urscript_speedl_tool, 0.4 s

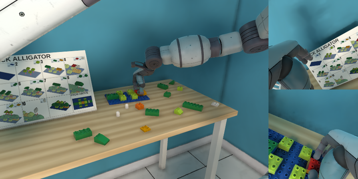R 26 435 1059, -8 100 -4, -27 1 96, 17, tips 24 31 132, 27 82 134, 9 56 79. L -412 65 672, 0 100 0, 53 0 -85, 119, tips 21 14 152, 30 -130 154, 6 -130 154. Base. Camera 1199, 0 37 93, 100 -1 0

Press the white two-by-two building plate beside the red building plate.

speedl(in_tool([-0.051, -0.036, -0.073, 0.00, -0.01, 0.16]), a=5) # right
rq_move(197) # right
set_thumb([0.000, -0.009, 0.003]) # right
set_index([-0.004, 0.018, 0.003]) # right
set_middle([0.000, -0.002, 0.030]) # right
speedl(in_tool([0.000, 0.000, 0.000, 0.00, 0.00, 0.00]), a=5) # left
rq_move(0) # left
set_thumb([0.000, 0.000, 0.000]) # left
set_index([0.000, 0.000, 0.000]) # left
set_middle([0.000, 0.000, 0.000]) # left
set_base([0.000, 0.000, 0.000])
